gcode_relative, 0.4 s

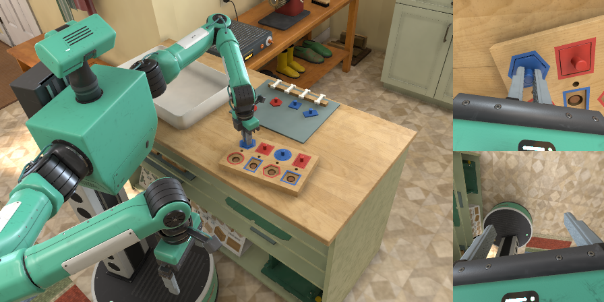R 523 -335 1133, 0 0 -100, 0 -100 0, 110. L 384 350 872, 0 1 -100, 84 -55 -1, 14. Base. Camera 850 -691 1882, -35 65 -68, 92 39 -10

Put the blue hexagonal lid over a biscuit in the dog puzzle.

T2 G91 G1 X-0.1 Y0.5 Z-3.6 A0.0 B0.0 C0.0 S9.5
